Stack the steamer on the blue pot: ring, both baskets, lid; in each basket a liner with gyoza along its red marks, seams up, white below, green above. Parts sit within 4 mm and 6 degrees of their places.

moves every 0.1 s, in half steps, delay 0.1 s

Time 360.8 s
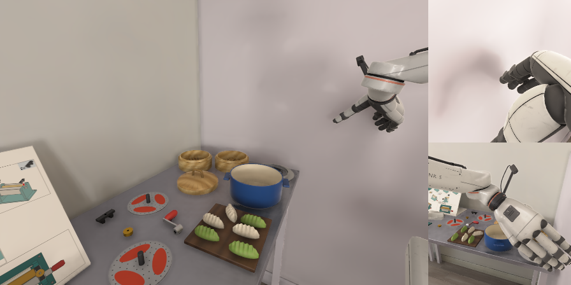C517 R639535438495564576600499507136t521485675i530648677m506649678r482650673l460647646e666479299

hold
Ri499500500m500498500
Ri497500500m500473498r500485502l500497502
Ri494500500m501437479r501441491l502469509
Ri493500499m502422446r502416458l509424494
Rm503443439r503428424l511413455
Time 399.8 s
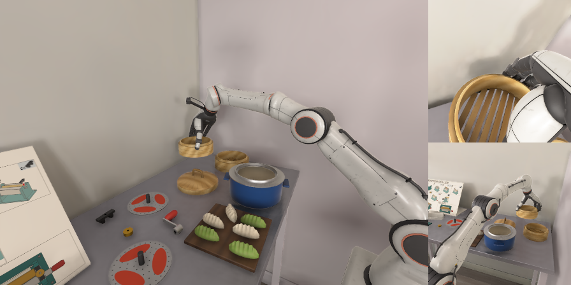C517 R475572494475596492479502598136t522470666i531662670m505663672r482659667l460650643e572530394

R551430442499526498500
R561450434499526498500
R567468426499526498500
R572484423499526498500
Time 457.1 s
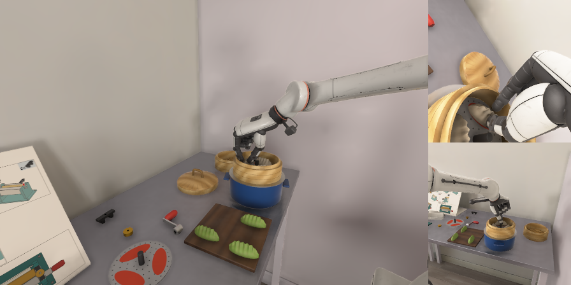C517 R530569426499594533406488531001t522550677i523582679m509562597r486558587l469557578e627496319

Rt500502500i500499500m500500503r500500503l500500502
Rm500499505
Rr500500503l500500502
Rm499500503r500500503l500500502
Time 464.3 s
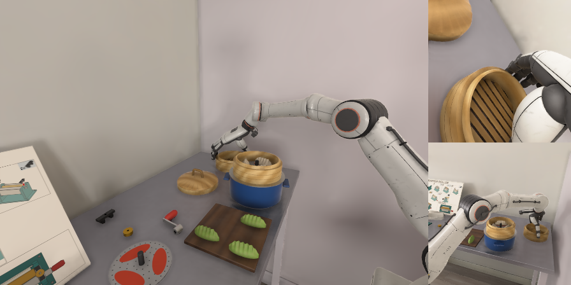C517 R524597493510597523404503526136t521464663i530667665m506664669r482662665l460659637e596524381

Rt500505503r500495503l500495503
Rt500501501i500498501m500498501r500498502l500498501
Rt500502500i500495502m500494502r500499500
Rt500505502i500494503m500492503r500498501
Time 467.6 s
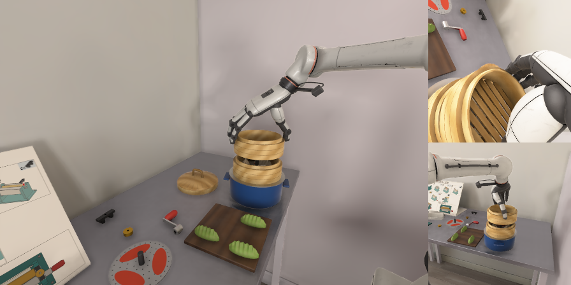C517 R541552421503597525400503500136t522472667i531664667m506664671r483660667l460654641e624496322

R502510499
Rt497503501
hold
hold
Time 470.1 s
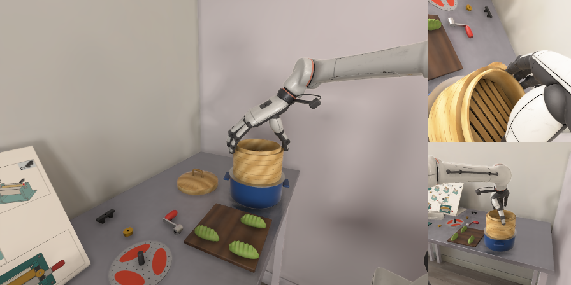C517 R540559421504597524400504500136t524471667i530663667m506664671r483659668l460654641e624496322

R500500500t503502501i499494502m501491502r501496501
Rt497501501i500498501m500497501r501498501
Rt499500500i500501500m500501500r500501500
Rt499499499i500502499m500502499r500502499l500502499
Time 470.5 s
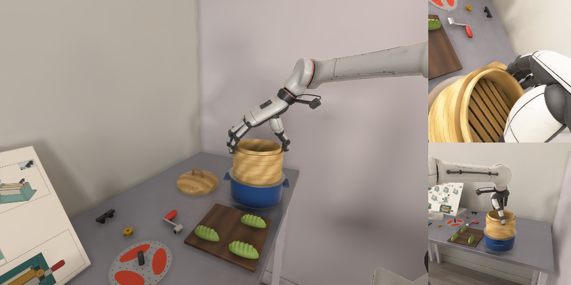C517 R540559421504597524400504500136t525470667i530664667m506664671r483659668l460654641e624496322

Rt501499498i500502498m500502498r500502498l500503498
R502500499t501498498i500502498m500502498r500503498l500503498
Rt497496497i500505495m500505495r500506495l500505496
Rt497493496i500505495m500506493r500508493l499512489
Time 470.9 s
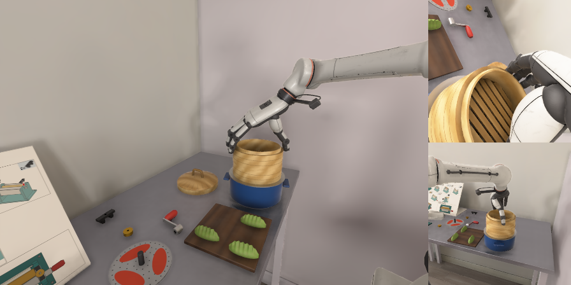C517 R540560421504597524400504500136t525468665i530667665m506667669r482662666l460656640e624496322

Rt497495498i500503498m500504495r500508493
Rl500506495
Rr500503498l500505496
hold
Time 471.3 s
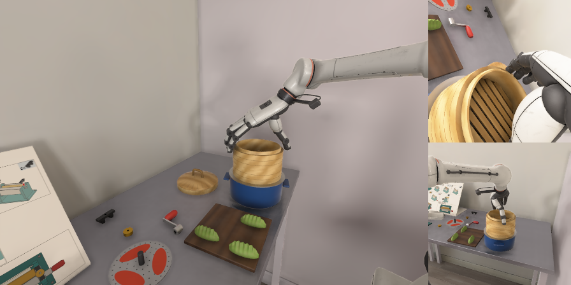C517 R540560421504597524400504500136t522463663i530671662m506671663r482671658l460665632e624496322

Rm500499500
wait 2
R502486499
R502470499
R502448499
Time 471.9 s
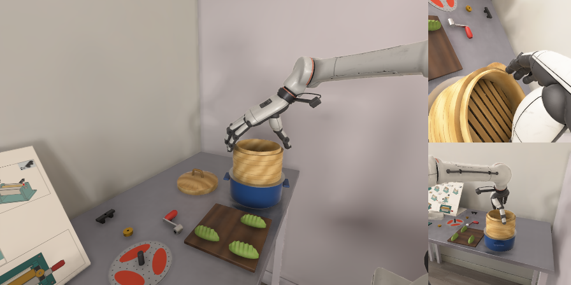C517 R540558421504597524400504500136t522462662i530670662m506671663r482671658l460666631e624496322

R502436499
R500444500
R500462500
R501482502
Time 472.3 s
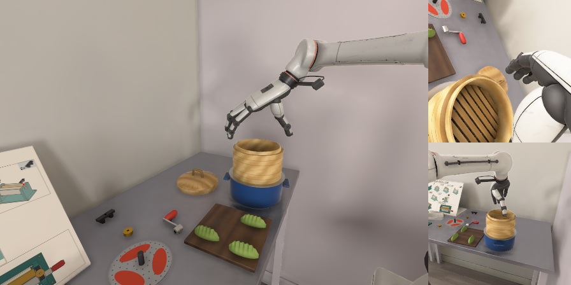C517 R540546421503597524400503500136t522462662i530670662m506671663r482672658l460666631e624496323

hold
R502500499
hold
hold
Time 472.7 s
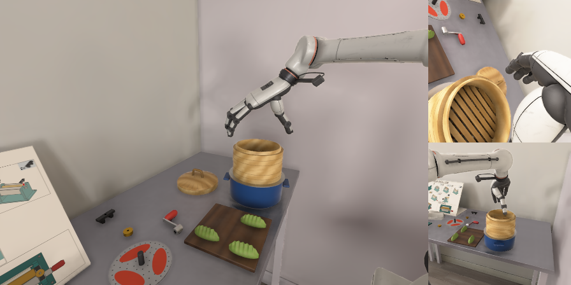C517 R540545421504597524400504500136t522462662i530670662m506671663r482672658l460666631e624496323

Rt500502502i498497503m500490503r500498501
Rt500508506i495490508m500449502r499474505l500490508
Rt500515510i493485511m501408476r500413492l503447520
Rt500519510i494480511m503410448r503396457l508402496
Rt501515507i496486507m503445444r504420436l509404450
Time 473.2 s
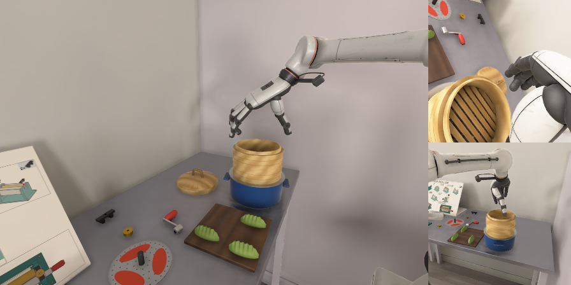C517 R540545421504597524400504500136t521469668i526662670m506617663r481636664l461650644e624496323

Rt500509503r503470448l507446434
Rt500503501r501493474l503487460
Rm500499496
Rr501500497l501500497
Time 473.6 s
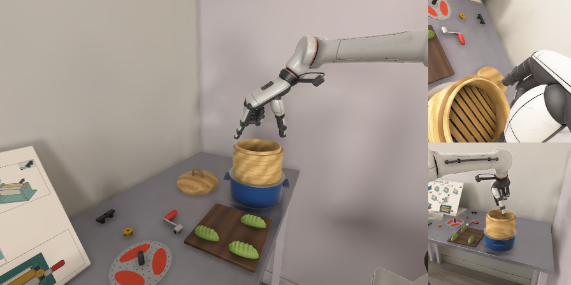C517 R540545421504597524400504500099t521485675i522647677m509563608r485558599l470555590e624496323

Rr501500497
Rr500500498
Rl500500498
hold
Rl500501498
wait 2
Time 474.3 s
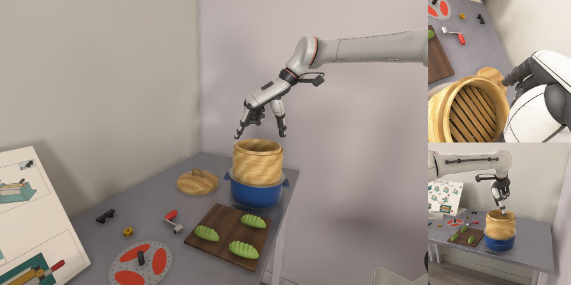C517 R540545421504597524400504500099t521484675i522646677m509562606r486557594l470555585e624496323

R502494499t500511502i500494501
R499486498t500517502i500489501
R497476495t500517501i500489500
R490472487t500512500i500492499
R475474475501500502500t500511500i500492499
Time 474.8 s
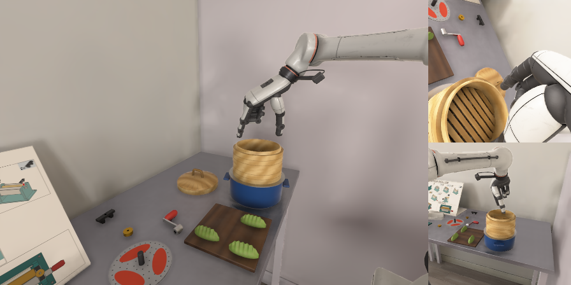C517 R539542420504597524400504500077t522500677i522634679m509562606r486557594l470556585e623496323

R462482465t500513500i500488500
R455494457503502501500t500513500i500488500
R453506454t500510500i500488500
R453514454t500509500i500488500
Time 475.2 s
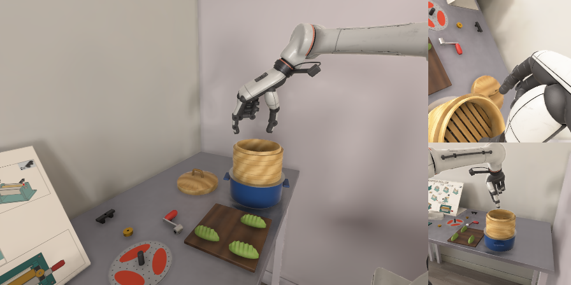C517 R532538414504597525400503501056t521514677i522622678m509562606r486557594l470556585e624496322

R453518454502500503500t500509500i500488500
R454520456t500509500i500488500
R454522456t500509500i500488500
R455524457499502503500t500509500i499488500
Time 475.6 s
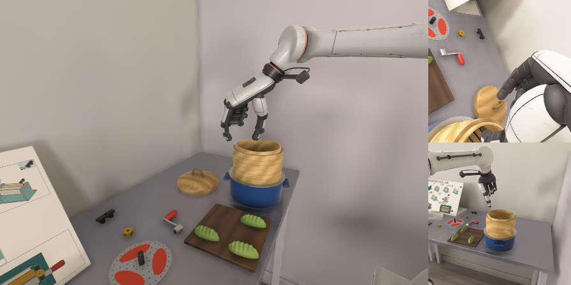C517 R521542404503596526400503502038t521525677i522607678m509562606r486557594l470556585e626496321

R454526456500502504500t500510500i499488500
R454526456502500503500t500511500i500488500
R454524456t500511500i501489500
R454524456501500502500t500511500i501494500
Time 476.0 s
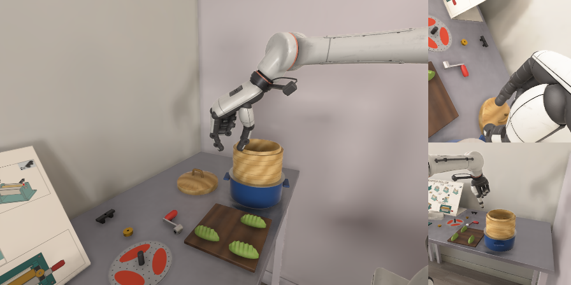C517 R510548395503596527400502503019t521537677i522593678m509562606r486557594l470556585e625496322

R455524457502502503500t500502499i500496499m500500499
R457524456t501512497i502486496m500500496r500501497l501500497
R457526456t500500499i500499500m500499500r500501500l501500500
R455526457499500503500t501509498i501493498m500500499r500500498l500500499
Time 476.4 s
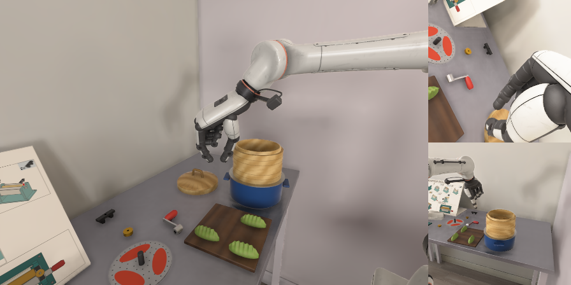C517 R500554385503596529400501504005t522546676i523583677m509562604r486557593l470556584e623496323

R454524456500500504500t501513496i502490496m500500496r500500496l500501497
R454524456502500503500t499496501i499504501m500500501r500500501l500500501
R455524457t499499501i499501501m500500501r500500501l501500500
R456524459501502502500t499492503i498510503m500500504r500500504l501499503
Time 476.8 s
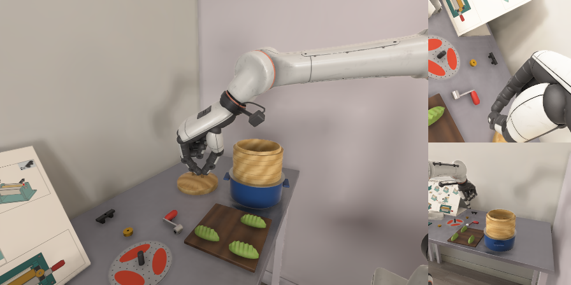C517 R489559376502596529400500504000t523556674i524575675m509562602r486557590l470556582e618496325

R455524457
R455524457500500504500r500500501
R455524457500500504500
R458526458502500503500
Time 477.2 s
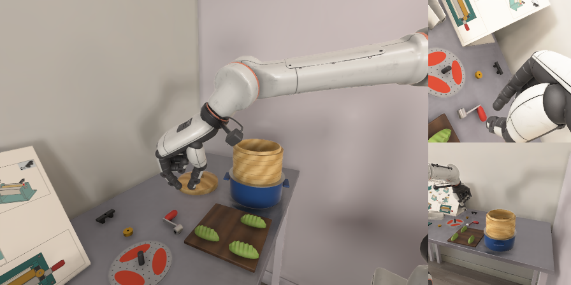C517 R478565366501595530400500505003t521548676i523584678m509562606r486557594l470555585e611497326

R458528458
R459532460501502502500
R459534460
R462540462500500504500
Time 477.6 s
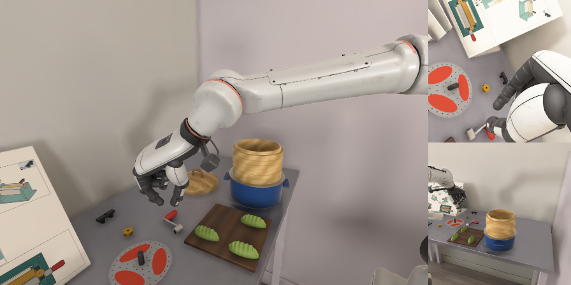C517 R468572358501595531400499506004t522548677i523584678m509562606r486557594l470555585e603499326

R465540465500500504500
R470544471502500503500
R476548477
R486544485
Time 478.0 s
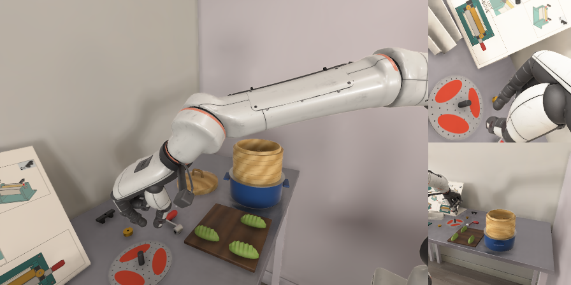C517 R460581350500595532400498507004t522548677i523584678m509562606r486557594l470555585e595501325

R492536491499502503500
R498524497
R502514499501500502500
hold
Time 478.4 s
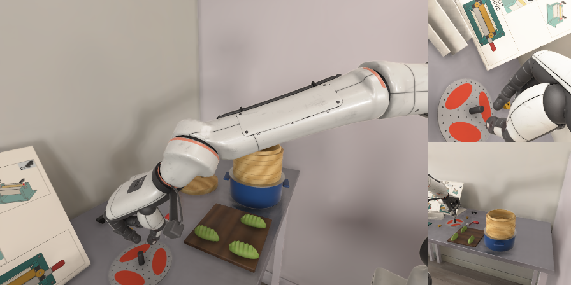C517 R457589348500595533400497508004t522548677i523584678m509562606r486557594l470555585e591502324

hold
R503498501
hold
hold
hold
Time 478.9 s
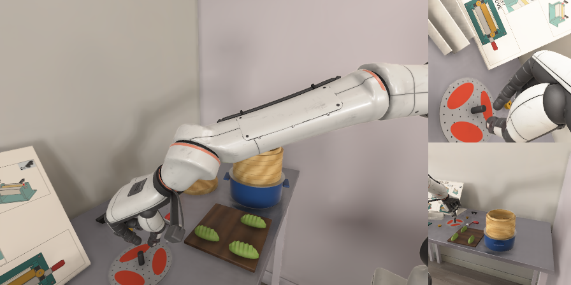C517 R457590348499594533400497508004t522548677i523584678m509562606r486557594l470555585e591502324

R503496501
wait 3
R499504498t500497500i499503500
R494512494
R489526493
R488534491
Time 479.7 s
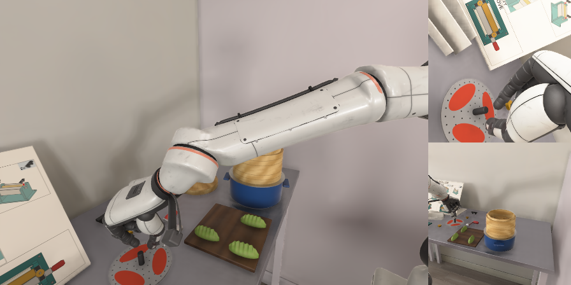C517 R456592347499594533400497508007t521546677i522586678m509562606r486557594l470555585e590503324

R491530494
R499522498
R503508501
hold
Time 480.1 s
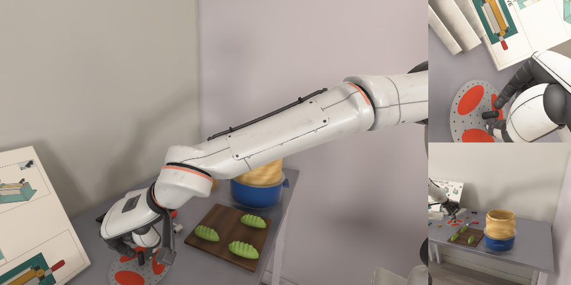C517 R454599346500594533400497508008t521545677i522587678m509562606r486557594l470555585e586504324

hold
Rt500503500i500499500
Rt500506500i500496500
hold
Rt500505500i501496500
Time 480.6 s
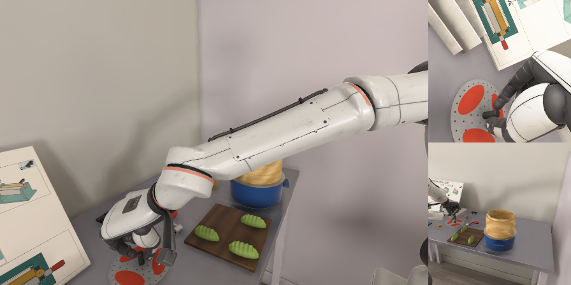C517 R454599346499594533400497508003t521549677i522584678m509562606r486557594l470555585e586504324

Rt500504500i501496500
Rt500502499i500498499m500500499
Rt500506498i500495498m500500497r500500497l500501498
Rt501509497i501491497m500499495r500500496l501500496
Rm500500495r500500496l501500496
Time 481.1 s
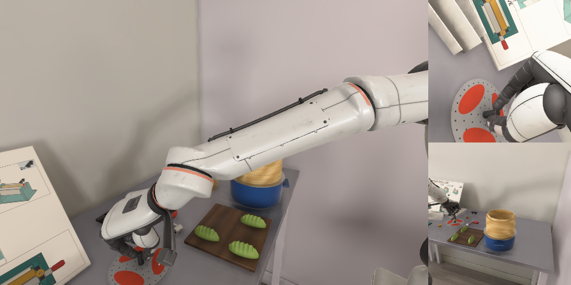C517 R454599346499594533400497508000t521551676i522582678m509562604r486557592l470556583e586504324

Rt501509497m500500495r500500496l501501496
Rt501510497m500500496r500500496l501501496
Rm500500496r500501496
Rm500500496r500501496l500501497
